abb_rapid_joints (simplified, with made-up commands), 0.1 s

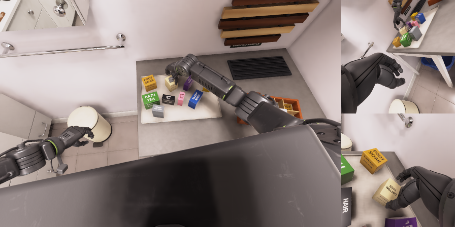R joints 34 23 -48 74 29 -50 17, 589 -117 92, 0 0 -100, 94 35 0, 65, tips 13 0 105, 20 78 106, 5 78 106, -8 34 56, -17 33 50. L joints 4 88 -58 125 2 -12 57, 323 284 140, 8 -6 -99, -78 61 -10, 12, tips 13 -26 105, 20 -52 105, 6 -51 105, -9 -34 56, -18 -33 50. Torso joints 882. Base. Head -12 66. Camera 111 -11 729, 40 -8 -91, -20 -98 0
T_ROB_R: MoveAbsJ [34.3,22.9,-48.1,74.4,29.1,-49.8,17.4], v10, fine, tool0;
T_ROB_R: g_MoveTo 65.4;
T_ROB_R: Set_thumb [12.9,0.3,104.5];
T_ROB_R: Set_index [19.6,78.2,105.7];
T_ROB_R: Set_middle [5.4,78.4,105.6];
T_ROB_R: Set_ring [-7.9,34.0,55.8];
T_ROB_R: Set_little [-17.5,32.5,50.0];
T_ROB_L: MoveAbsJ [3.9,87.7,-57.7,125.1,1.6,-12.3,57.3], v10, fine, tool0;
T_ROB_L: g_MoveTo 12.4;
T_ROB_L: Set_thumb [12.5,-26.5,104.5];
T_ROB_L: Set_index [20.1,-51.8,104.8];
T_ROB_L: Set_middle [5.7,-51.2,105.1];
T_ROB_L: Set_ring [-8.6,-33.7,55.6];
T_ROB_L: Set_little [-18.3,-33.0,50.0];
Set_torso [882.2];
Set_base [0.0,0.0,0.0];
Set_head [-11.6,66.0];

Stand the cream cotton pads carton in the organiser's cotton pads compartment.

T_ROB_R: MoveAbsJ [34.5,22.3,-48.4,72.7,29.5,-48.7,16.4], v80, fine, tool0;
T_ROB_R: Set_index [19.6,78.4,105.6];
T_ROB_R: Set_middle [5.4,78.6,105.6];
T_ROB_R: Set_little [-17.3,32.5,50.2];
T_ROB_L: g_MoveTo 12.1;
T_ROB_L: Set_thumb [12.6,-26.3,104.1];
T_ROB_L: Set_middle [5.7,-50.8,104.4];
T_ROB_L: Set_ring [-8.6,-33.7,55.7];
T_ROB_L: Set_little [-18.1,-33.1,50.1];
Set_base [0.0,-0.1,0.0];
Set_head [-11.6,65.9];
